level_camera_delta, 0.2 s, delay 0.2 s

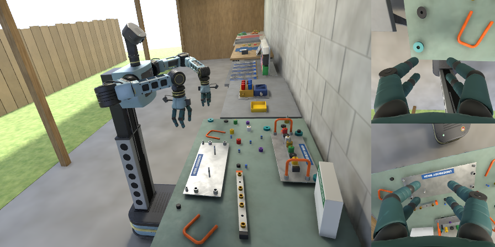R -72 476 1035, 1 100 2, 43 -2 90, 50, tips 19 -31 131, 19 35 131, -19 35 131, -19 -35 131. L 77 589 1559, 0 100 0, -23 0 -97, 52, tips 19 33 131, 19 -35 132, -19 -35 132, -19 35 132. Base. Camera 1607, -5 43 90, 99 12 0

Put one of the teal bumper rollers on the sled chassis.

R490570381498521500479t500509500i500487499m500487499r500513499 L517595555500503500479t500493499i500511499m500511499r500489499
